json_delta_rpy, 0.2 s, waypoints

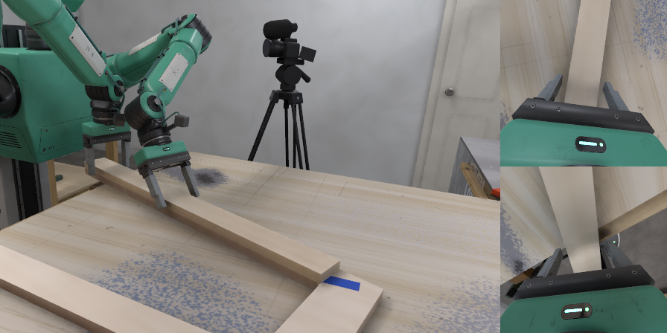R 337 -86 34, 0 0 -100, -36 -93 0, 87. L 606 -191 36, 53 -21 -82, -36 -93 0, 82. Camera 1023 -912 377, -32 90 -30, 94 35 5

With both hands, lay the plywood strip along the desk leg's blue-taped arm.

{"right": {"position": {"x": 0.2, "y": 0.2, "z": 7.8}, "rotation": {"roll": 0.0, "pitch": 0.1, "yaw": 0.2}, "grip": 0.81}, "left": {"position": {"x": -0.1, "y": 0.6, "z": 8.3}, "rotation": {"roll": -0.1, "pitch": 0.0, "yaw": 0.0}, "grip": 0.78}}
